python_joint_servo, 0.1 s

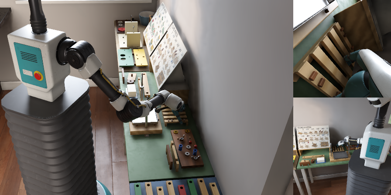R joints 1 41 75 53 -37 -52, 439 -539 27, 19 -36 -91, 88 47 0, 89, tips 15 -3 125, 23 102 125, 6 100 125, -10 41 60, -21 40 55. Torso joints 440. Base. Camera -1023 -911 1195, 76 31 -57, 39 -92 3
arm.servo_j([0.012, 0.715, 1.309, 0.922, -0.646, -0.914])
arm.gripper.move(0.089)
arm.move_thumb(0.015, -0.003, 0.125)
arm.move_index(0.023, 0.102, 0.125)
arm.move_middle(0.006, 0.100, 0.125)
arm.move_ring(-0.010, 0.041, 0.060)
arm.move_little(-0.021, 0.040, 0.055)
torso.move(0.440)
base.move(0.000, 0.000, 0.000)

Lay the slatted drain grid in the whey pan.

arm.servo_j([0.014, 0.713, 1.305, 0.918, -0.648, -0.916])
arm.gripper.move(0.074)
arm.move_thumb(0.015, 0.014, 0.127)
arm.move_index(0.023, 0.094, 0.127)
arm.move_middle(0.006, 0.090, 0.126)
arm.move_ring(-0.010, 0.042, 0.057)
arm.move_little(-0.020, 0.041, 0.052)
